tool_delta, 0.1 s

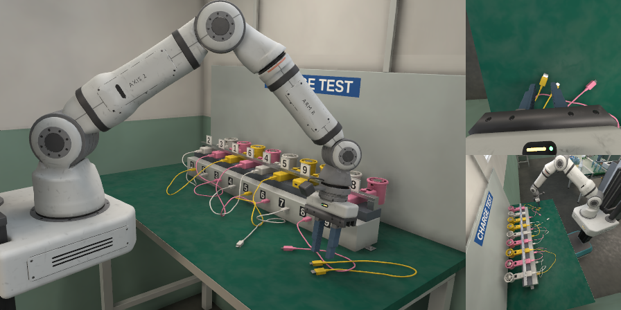R 215 413 818, -12 99 -10, -61 0 79, 30. Base. Camera 472, 1 23 97, 100 -2 0

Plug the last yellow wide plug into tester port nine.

R499499506495501528500 B500500500
